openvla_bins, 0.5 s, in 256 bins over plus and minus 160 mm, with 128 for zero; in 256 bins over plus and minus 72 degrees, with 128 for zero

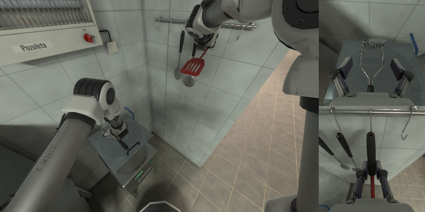R 238 -286 520, 52 -12 84, 81 38 -45, 19. L -347 163 773, -61 9 79, 65 -52 56, 96. Camera 1628, 0 -73 -68

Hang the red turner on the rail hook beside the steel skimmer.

134 135 140 142 136 117 0 128 128 128 128 128 128 254
